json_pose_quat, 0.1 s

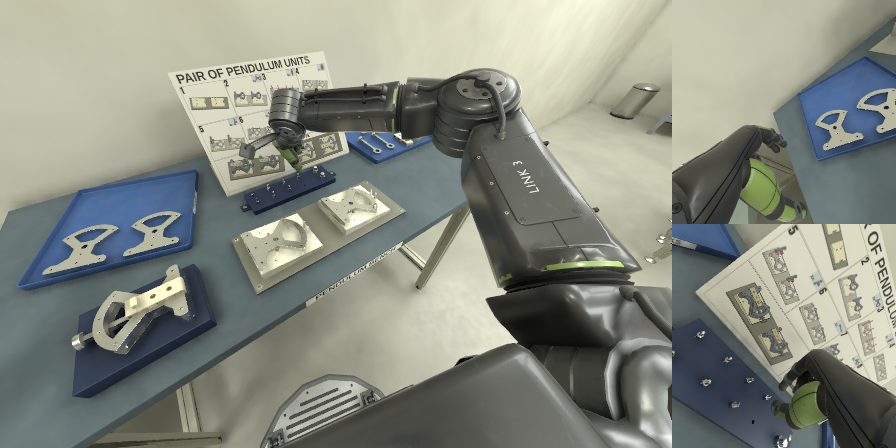R 645 -98 57, 11 -29 -95, 96 27 3, 6, tips 15 32 125, 16 62 125, 7 44 74, -10 40 66, -21 39 59. L 420 481 181, 1 0 -100, -96 -26 0, 80, tips 15 1 124, 24 -95 125, 7 -94 125, -10 -40 66, -22 -39 60. Base. Camera 97 -24 408, 64 -22 -74, -33 -94 0
{"right": {"position": [0.645, -0.098, 0.057], "rotation": [0.136, 0.596, 0.787, -0.084], "gripper": 0.006, "thumb": [0.015, 0.032, 0.125], "index": [0.016, 0.062, 0.125], "middle": [0.007, 0.044, 0.074], "ring": [-0.010, 0.040, 0.066], "little": [-0.021, 0.039, 0.059]}, "left": {"position": [0.420, 0.481, 0.181], "rotation": [0.000, 0.795, -0.607, 0.004], "gripper": 0.080, "thumb": [0.015, 0.001, 0.124], "index": [0.024, -0.095, 0.125], "middle": [0.007, -0.094, 0.125], "ring": [-0.010, -0.040, 0.066], "little": [-0.022, -0.039, 0.060]}, "base": [0.000, 0.000, 0.000]}

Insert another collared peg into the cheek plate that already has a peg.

{"right": {"position": [0.644, -0.098, 0.046], "thumb": [0.015, 0.032, 0.124], "middle": [0.006, 0.044, 0.074], "ring": [-0.010, 0.040, 0.065]}, "left": {"rotation": [-0.001, 0.795, -0.607, 0.004], "index": [0.024, -0.096, 0.125], "little": [-0.021, -0.039, 0.059]}}
